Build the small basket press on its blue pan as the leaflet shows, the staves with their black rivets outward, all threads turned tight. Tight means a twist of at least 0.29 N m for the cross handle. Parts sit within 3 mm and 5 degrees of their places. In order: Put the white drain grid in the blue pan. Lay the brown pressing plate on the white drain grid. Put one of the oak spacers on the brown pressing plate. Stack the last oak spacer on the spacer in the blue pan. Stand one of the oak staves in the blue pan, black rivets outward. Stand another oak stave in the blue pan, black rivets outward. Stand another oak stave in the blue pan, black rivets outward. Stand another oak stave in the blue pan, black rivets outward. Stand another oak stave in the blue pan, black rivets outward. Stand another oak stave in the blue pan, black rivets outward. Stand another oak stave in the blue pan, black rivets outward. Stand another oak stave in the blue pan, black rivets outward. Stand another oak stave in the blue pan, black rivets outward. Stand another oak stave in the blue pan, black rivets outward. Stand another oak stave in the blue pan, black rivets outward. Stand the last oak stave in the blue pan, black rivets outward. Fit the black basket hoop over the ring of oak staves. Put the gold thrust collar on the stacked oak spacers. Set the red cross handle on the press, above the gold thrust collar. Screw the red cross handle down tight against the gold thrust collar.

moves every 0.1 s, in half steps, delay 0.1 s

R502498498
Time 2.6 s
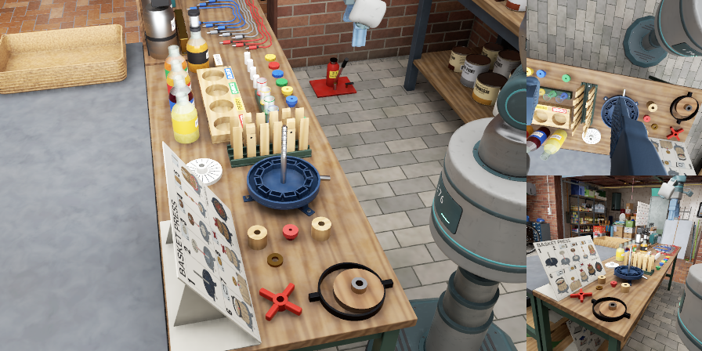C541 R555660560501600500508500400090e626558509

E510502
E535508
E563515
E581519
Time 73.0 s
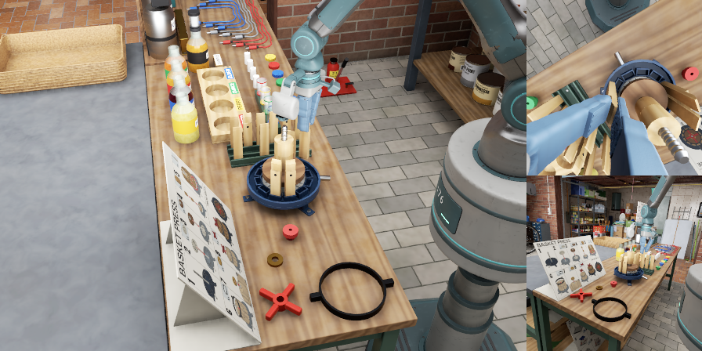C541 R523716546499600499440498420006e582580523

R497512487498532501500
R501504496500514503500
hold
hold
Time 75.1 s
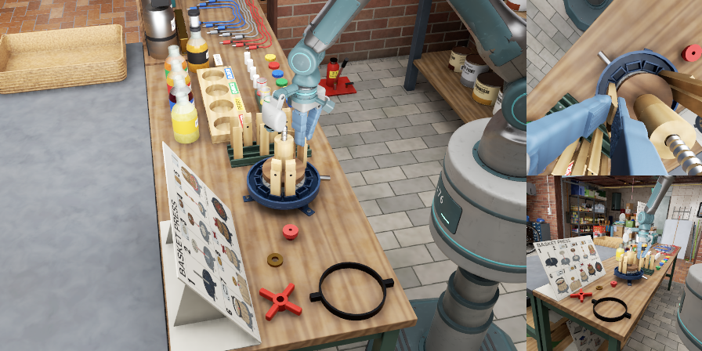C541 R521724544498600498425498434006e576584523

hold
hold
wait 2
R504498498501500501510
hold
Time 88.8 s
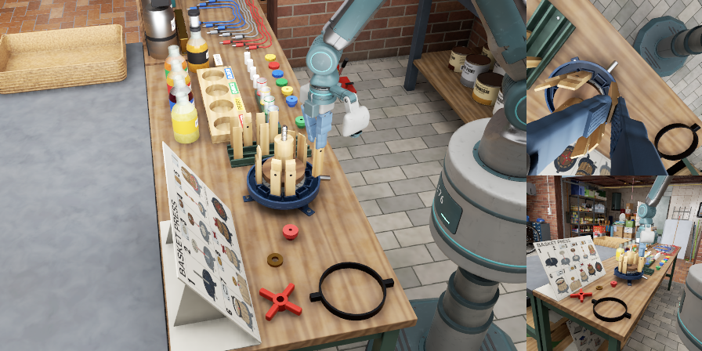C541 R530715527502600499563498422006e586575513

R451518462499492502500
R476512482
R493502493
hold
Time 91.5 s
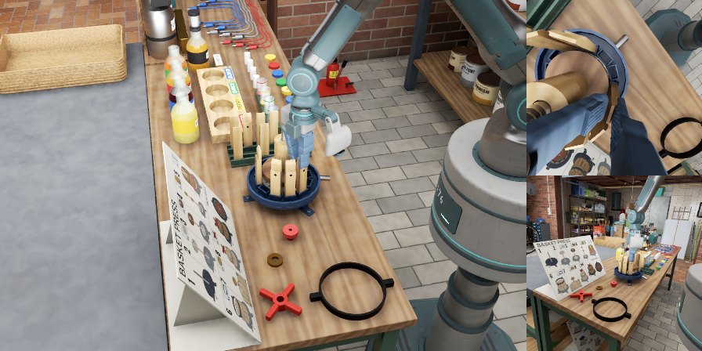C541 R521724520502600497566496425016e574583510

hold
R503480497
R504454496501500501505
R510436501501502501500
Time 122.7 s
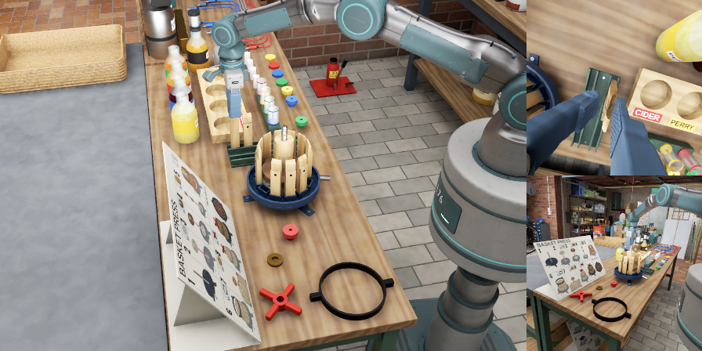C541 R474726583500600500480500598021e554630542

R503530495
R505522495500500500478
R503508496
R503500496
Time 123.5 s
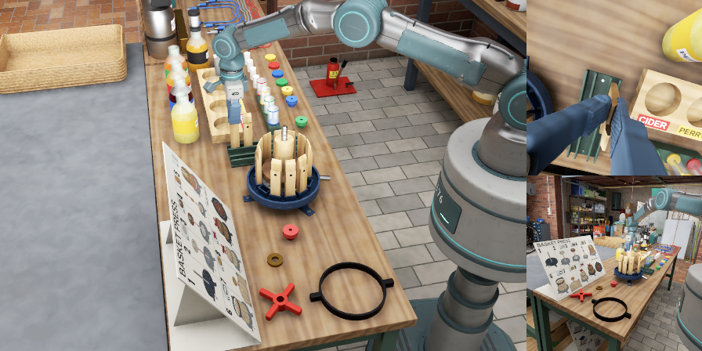C541 R474734582500600500481500598006e553634542

R505472497
R501448494500498500500
R491430482500486500500
R478428467500472500500
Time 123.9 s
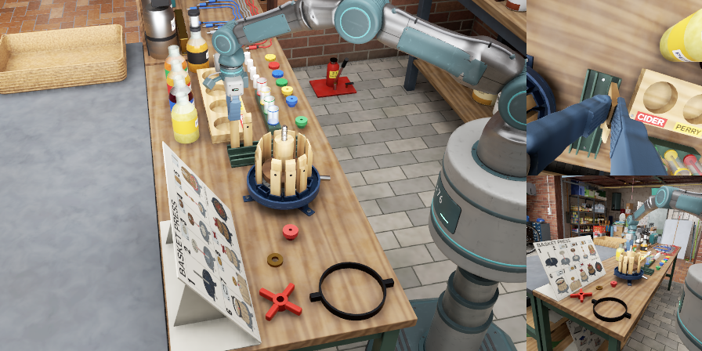C541 R474729582500600500480500598006e554631541

R466426444502456500500
R462430427502444501500
R467434417502438501500
R477442414500438500500
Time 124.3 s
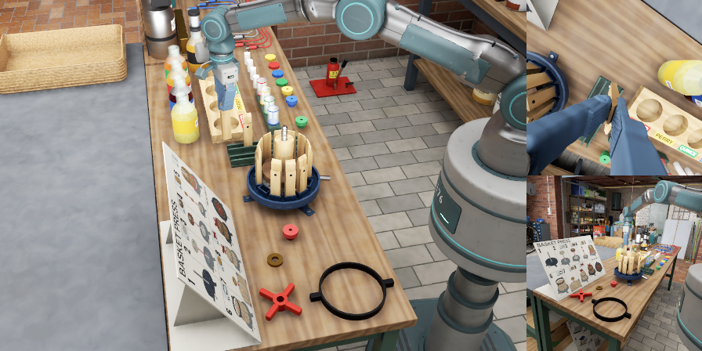C541 R467714572500600501453499588006e552626535

R492452408500436500500
R508458405499436501500
R525464401498438501500
R540472400500438500500
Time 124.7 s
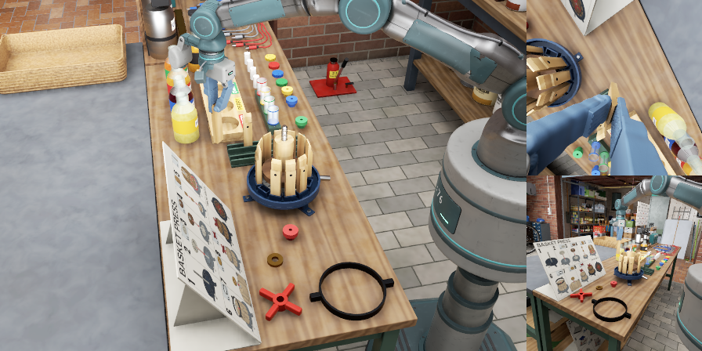C541 R464704554499600501418499557006e553616525

R554482397500436500500
R566490399500436500500
R576500408498438500500
R580510421498438500500
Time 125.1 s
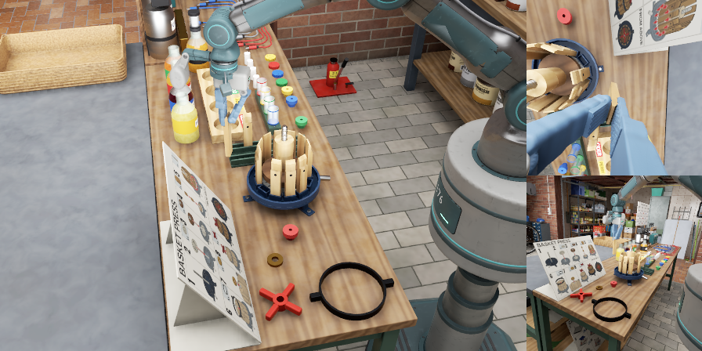C541 R474701533498600501401498514006e561598514

R577524440498438498500
R572534461500438498500
R560550486500438500500
R547558505500440500500
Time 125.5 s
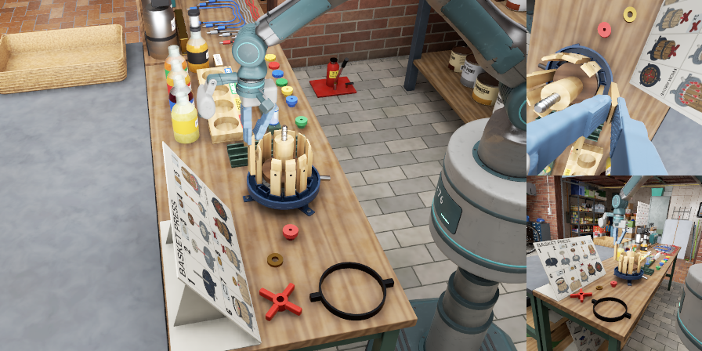C541 R489706520498600500405498469006e569588508

R531556514498448499500
R516544512498462499500
R506524505500480500500
hold
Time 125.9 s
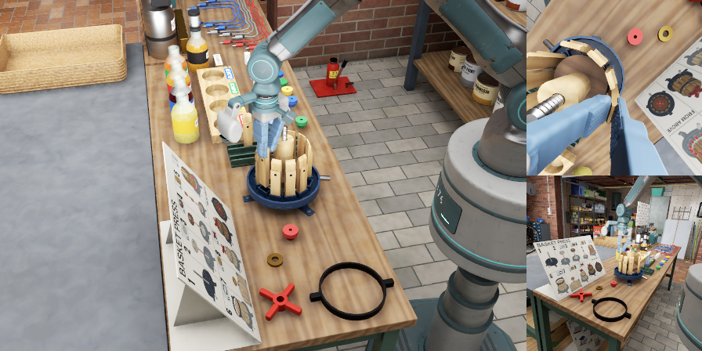C541 R496717521498600498423497436006e568589510

R504498498
R504496498500500500500
hold
R501498499
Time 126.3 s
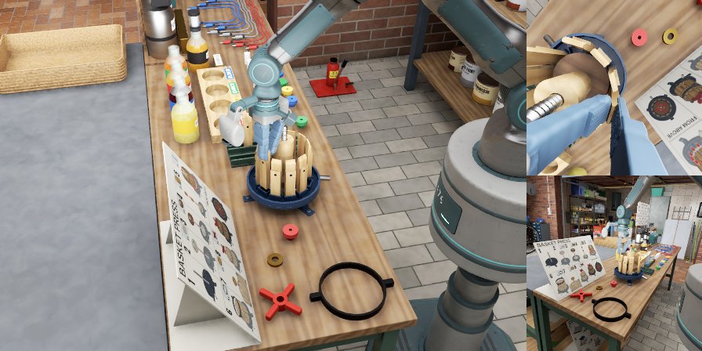C541 R496718521498600498425497434006e567590510

R501502499
R501506499
R501506499
R501506499
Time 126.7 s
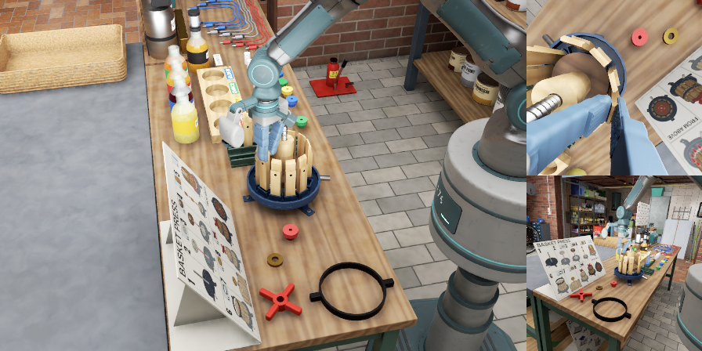C541 R496720521498600498425497434006e567590510

R501506499
R501508499
R501508499
R501506499
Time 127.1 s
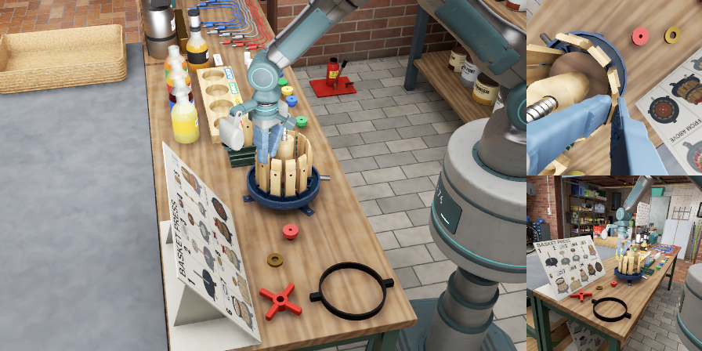C541 R496722521498600498425497434006e566592510

R503506500
R504508498
R504508498
R501506499
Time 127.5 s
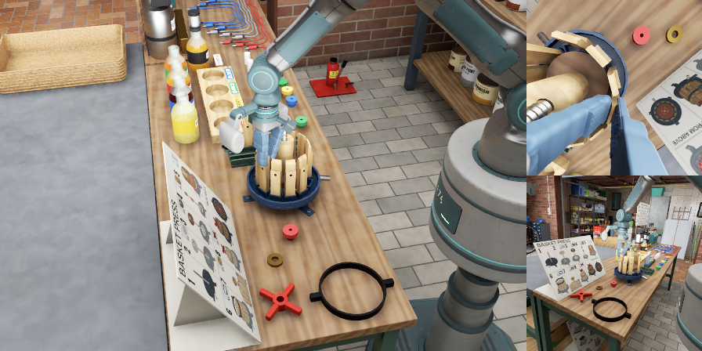C541 R496724521498600498425497434006e565593511

R501502499
hold
hold
R501498499
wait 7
R501498499500500500510
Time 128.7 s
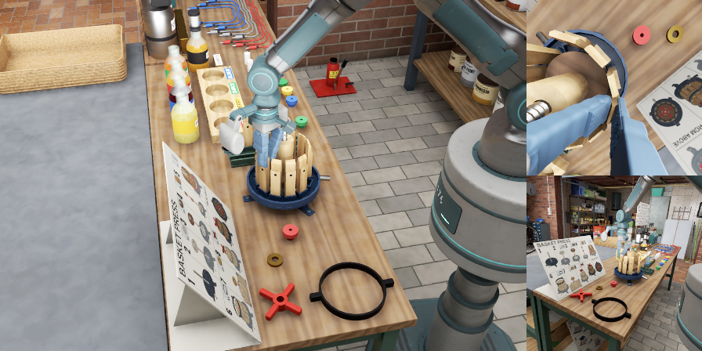C541 R496724521498600498425497434006e564593511

hold
hold
R504496498
R504490498
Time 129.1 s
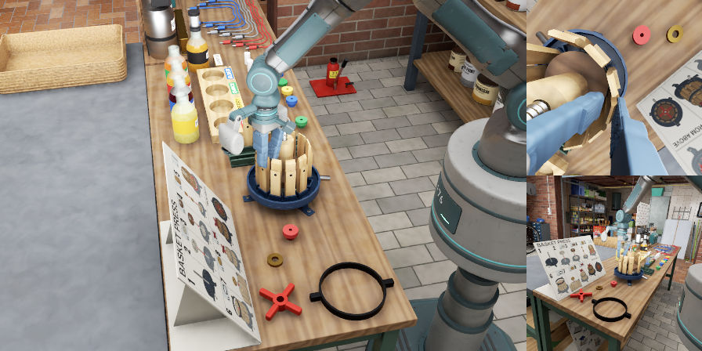C541 R496724521499600498425498434016e564593511

R500470497
R497450497500500500505
R495440506500496500500
R490440523500490500500
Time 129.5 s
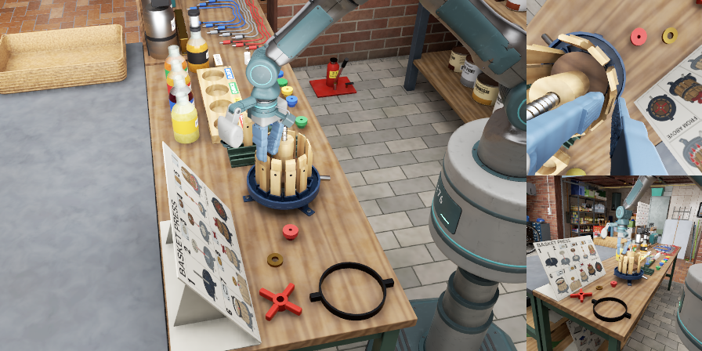C541 R496719521499600498425497434016e566591510

R478446553500480500500
R469452581501470499500
R470466601501462499500
R474480609503458500500
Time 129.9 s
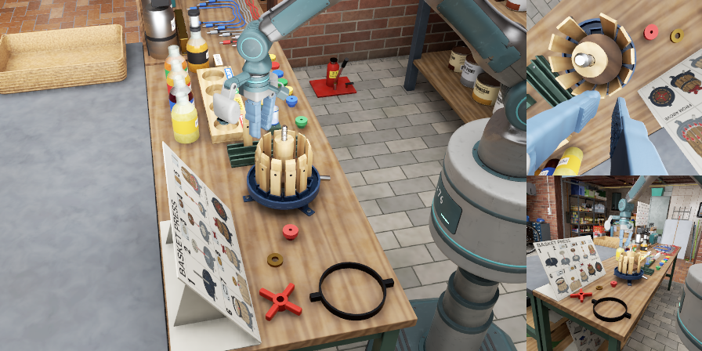C541 R490707534499600498437498422021e568590514

R485500612503454500500
R493516610503450501500
R496532609503446501500
R496540605503444501500
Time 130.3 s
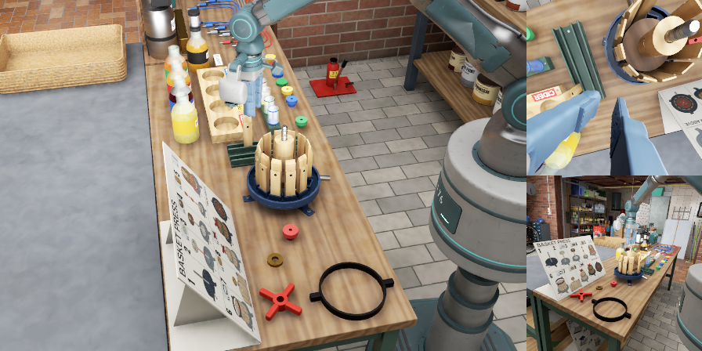C541 R487709558500600498468498405021e565597526

R493548602502442501500
R489550595504444501500
R490546571504452500500
R494536544504464500500
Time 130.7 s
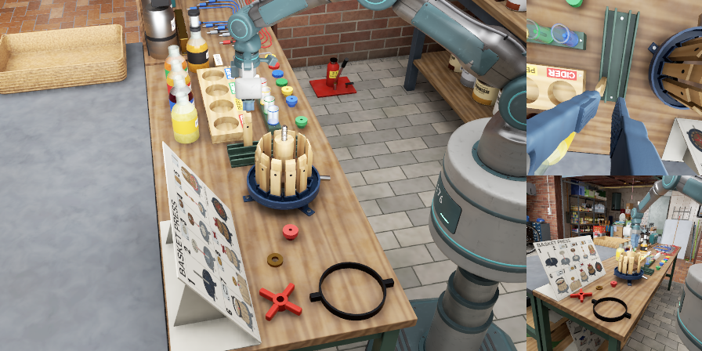C541 R485719579500600499508499400021e561611538

R498518518502482502500
R501504504
hold
R503498497502500500500
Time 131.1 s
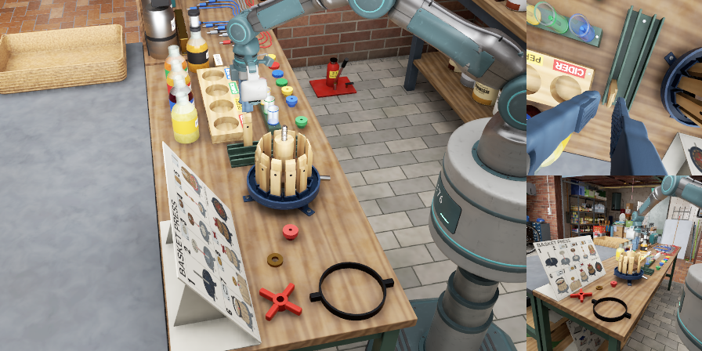C541 R484723583500600499520499402021e560617542

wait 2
R502496498
hold
R502506498
R503520497
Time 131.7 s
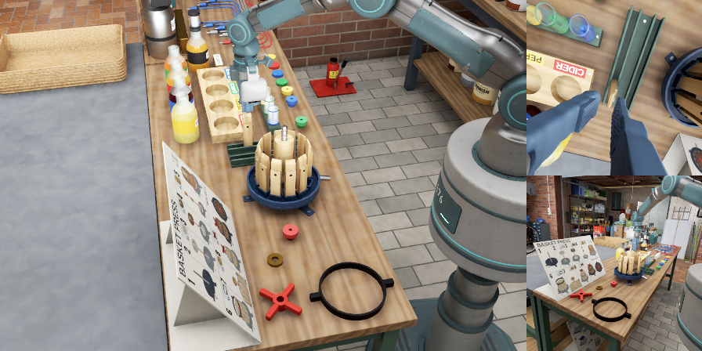C541 R484723583500600500520500402021e560617541

R501532496
R500536498
R502532500
R503526503500500500479
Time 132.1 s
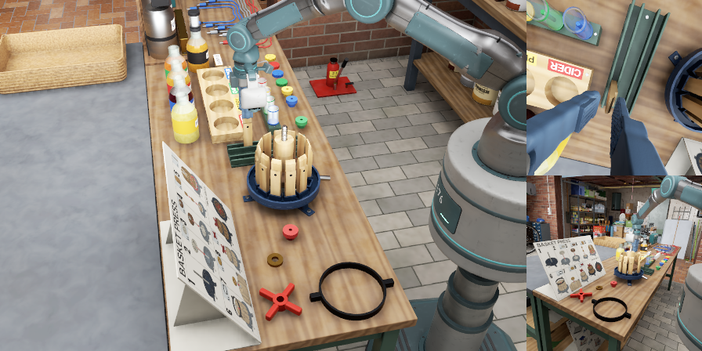C541 R484729582500600500520500402021e558620542

R502512500
R502504498
hold
hold
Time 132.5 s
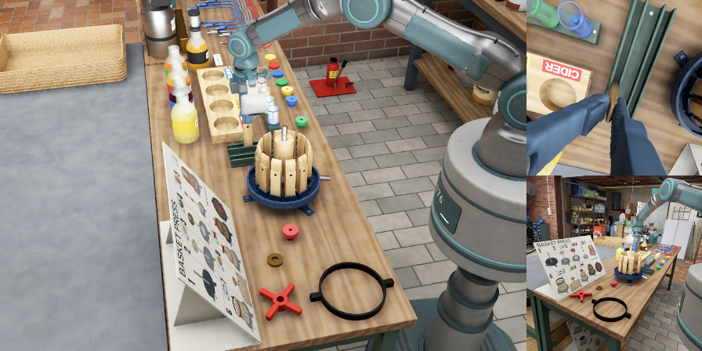C541 R484733583500600500520500402007e557623543

R502478500
R502450500
R508420502502494500500
R518400504502486500500
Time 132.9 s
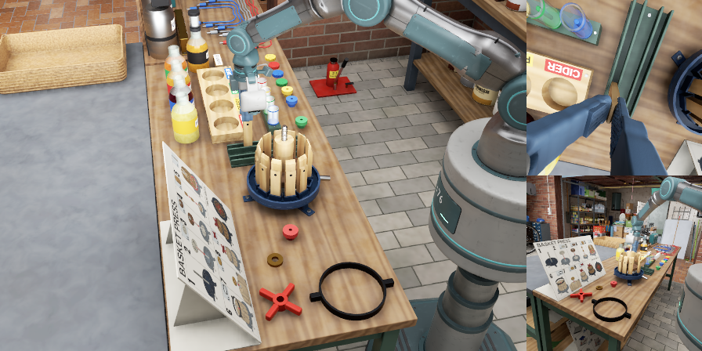C541 R484729583500600499520499402006e558621542

R536402496500474500500
R554416485498466499500
R572434466498462499500
R583442449499464497500
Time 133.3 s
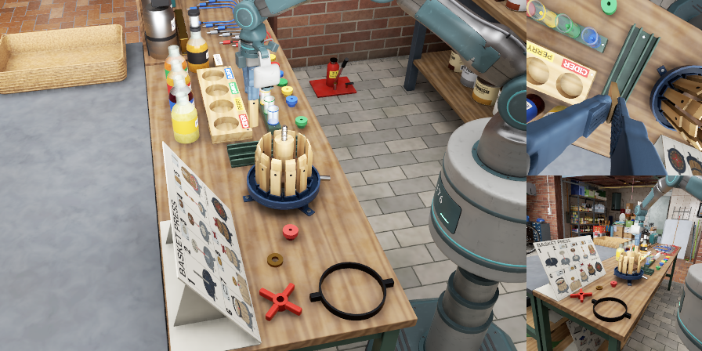C541 R488713583499600500533500406006e566605540

R589450434499468497500
R589454426499474497500
R587460423499478497500
R585462420500480497500
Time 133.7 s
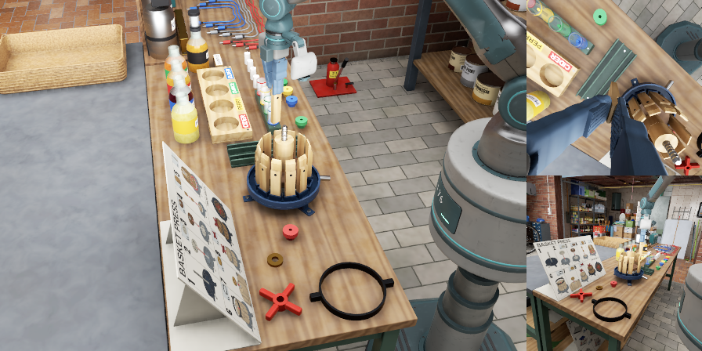C541 R507701570499600500557500418006e579586531

R584464416497482498500
R584466413497482497500
R580468411498484499500
R577472408499484499500
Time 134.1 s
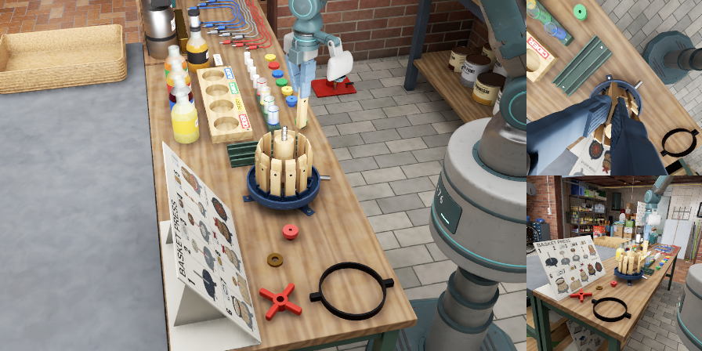C541 R525694554500600499568499426006e593572521

R572480408499482499500
R564490408497482497500
R543504419497482497500
R516518438499484498500
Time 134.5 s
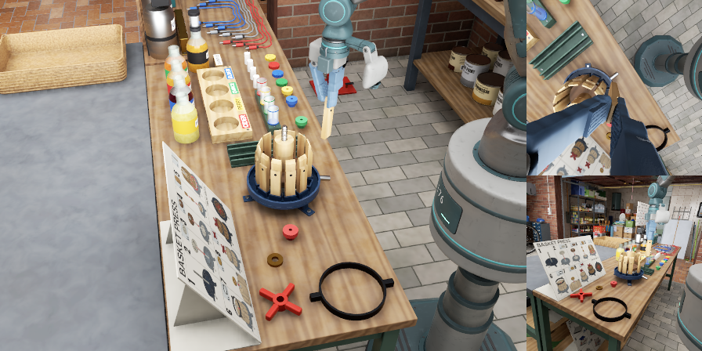C541 R539690535500600499576499435006e607563510

R483542462499484498500
R456566480499482498500
R441584495499478498500
R438592504500472500500
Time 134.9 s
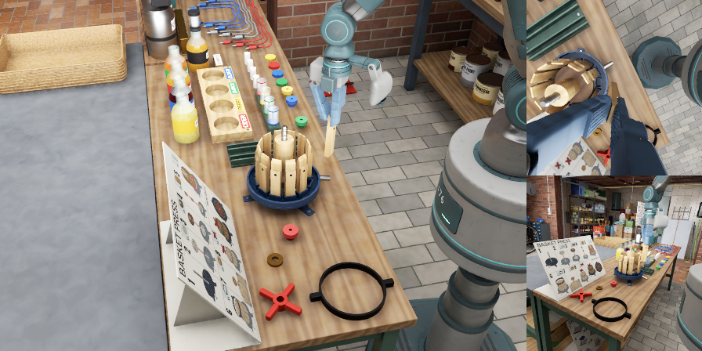C541 R537698526502600499584498445006e600566509

R452584509499470503500
R471570508499470503500
R488544503501478502500
R497518499
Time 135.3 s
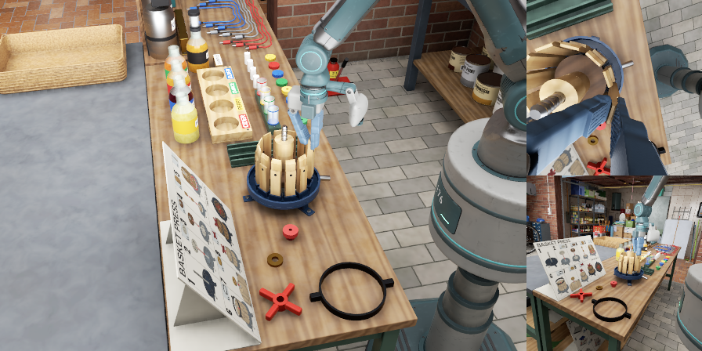C541 R527716527503600498593496464006e582577513

R501500497501498502500
R502496499
hold
hold
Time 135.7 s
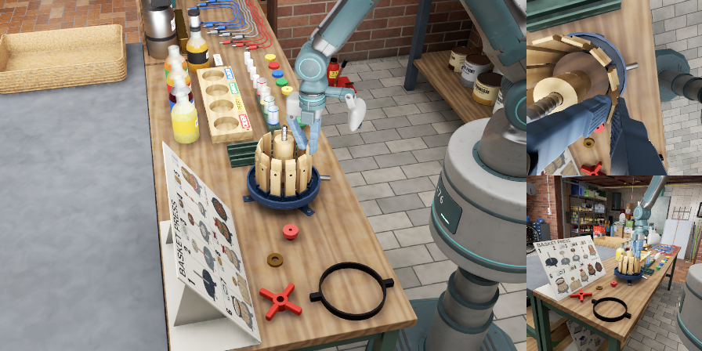C541 R526718527502600499595497468006e581578513

R501500497
R503504497
R503508497
R504510499
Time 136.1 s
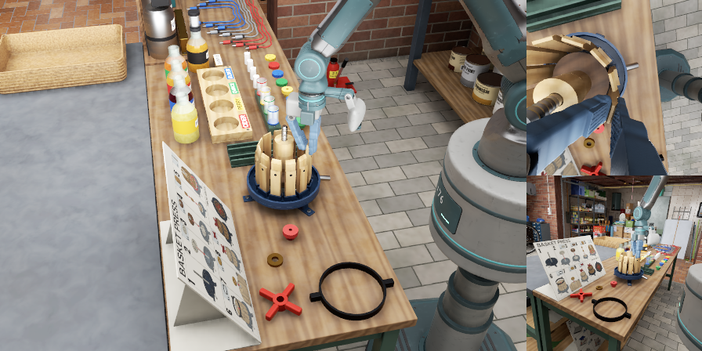C541 R526719527503600499595497468006e580579513

R504510499
R502510499
R501508497
R501508497502500499500
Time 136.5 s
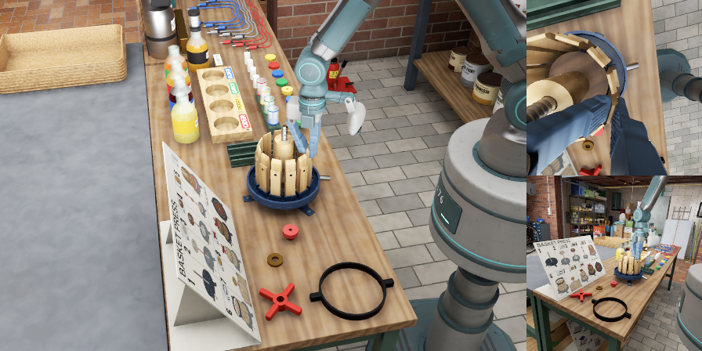C541 R526722527503600499595497468006e578580514

R502508499
R502510499500500500500
R502506499
hold
